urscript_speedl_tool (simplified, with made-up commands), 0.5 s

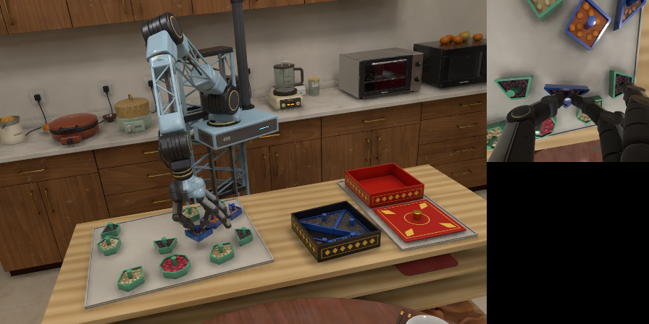R -213 693 1142, 10 100 0, 99 -10 4, 9, tips 0 -18 176, 30 104 172, 0 14 178, -30 101 173. Base. Camera 782, -3 39 92, 100 9 0

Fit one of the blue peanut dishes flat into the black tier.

speedl(in_tool([0.003, 0.133, -0.052, 0.00, 0.06, -0.67]), a=5)
rq_move(255)
set_thumb([0.000, 0.000, 0.000])
set_index([0.000, -0.009, 0.002])
set_middle([0.000, 0.000, 0.000])
set_ring([0.000, -0.008, 0.003])
set_base([0.000, 0.000, 0.000])
